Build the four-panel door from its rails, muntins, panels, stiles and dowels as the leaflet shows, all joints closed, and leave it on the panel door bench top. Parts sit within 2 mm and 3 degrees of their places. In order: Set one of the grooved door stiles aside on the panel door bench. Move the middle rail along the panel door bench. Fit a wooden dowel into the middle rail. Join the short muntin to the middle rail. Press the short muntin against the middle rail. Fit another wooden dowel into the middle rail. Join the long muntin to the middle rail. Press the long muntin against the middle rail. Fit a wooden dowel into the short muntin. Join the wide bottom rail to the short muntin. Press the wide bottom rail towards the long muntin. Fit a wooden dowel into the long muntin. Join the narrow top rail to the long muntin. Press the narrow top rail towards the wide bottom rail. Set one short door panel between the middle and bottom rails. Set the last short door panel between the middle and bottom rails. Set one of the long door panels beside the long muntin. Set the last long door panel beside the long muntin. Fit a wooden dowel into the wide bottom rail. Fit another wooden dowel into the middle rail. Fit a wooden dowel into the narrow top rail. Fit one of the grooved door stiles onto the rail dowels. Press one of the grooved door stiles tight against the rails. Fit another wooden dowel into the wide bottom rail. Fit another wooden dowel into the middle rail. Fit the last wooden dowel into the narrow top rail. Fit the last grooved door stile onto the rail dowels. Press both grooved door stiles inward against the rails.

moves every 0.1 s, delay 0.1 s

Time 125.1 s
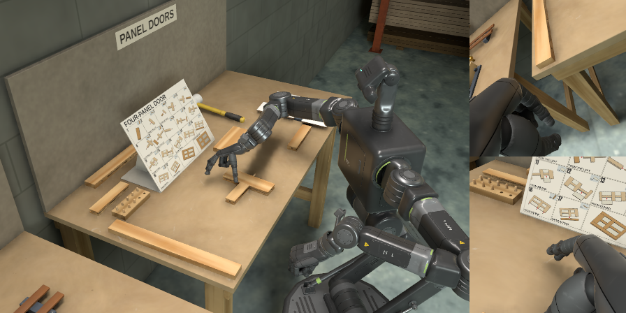C534 R488759595481589458408500540096t515488623i524606624m507606625r490540566l479539560e552728680 L551757476500600500599500484004t515467625i516440626m507456574r490460566l478461559e645708434

B564509531
B560509529
R501499501 B554508526
B545507522
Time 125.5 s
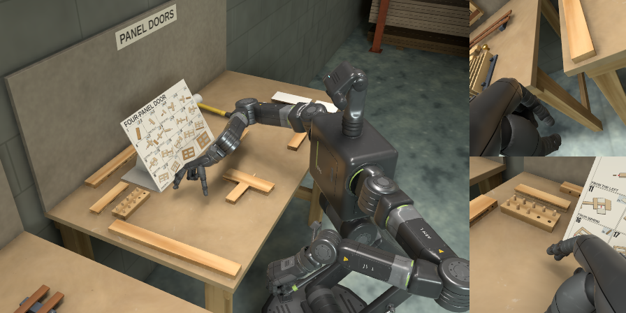C534 R459760572486589456405500531096t515488623i524606624m507606625r490540566l479539560e510728661 L533757459500600500600500493004t515467625i516440626m507456574r490460566l478461559e630708426

B536505518
B526503513
B514501507
hold
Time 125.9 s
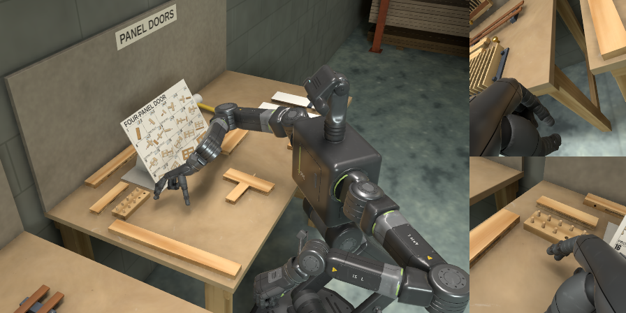C534 R448760561488589456404500528096t515488623i524606624m507606625r490540566l479539560e495727653 L526757452500600500600500497004t515467625i516440626m507456574r490460566l478461559e625708423

hold
hold
hold
hold
